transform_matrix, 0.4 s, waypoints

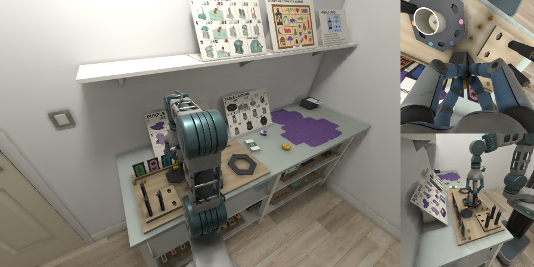R 500 -176 218, -1 1 -100, 48 88 0, 14, tips 0 -16 157, 17 0 157, 0 18 158, -16 0 157. Base. Camera 7 108 752, 63 -52 -58, -64 -77 0
matrix: -0.875 0.484 -0.005 0.500 0.484 0.875 0.007 -0.176 0.008 0.003 -1.000 0.218; gripper: 0.014; thumb: 0.000 -0.016 0.157; index: 0.017 0.000 0.157; middle: 0.000 0.018 0.158; ring: -0.016 0.000 0.157
base: 0.000 0.000 0.000

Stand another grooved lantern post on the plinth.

matrix: -0.999 0.045 -0.002 0.490 0.045 0.999 0.001 -0.300 0.002 0.001 -1.000 0.216; gripper: 0.000; thumb: 0.000 0.000 0.148; index: -0.008 0.000 0.141; middle: 0.000 -0.009 0.141; ring: 0.009 0.000 0.141
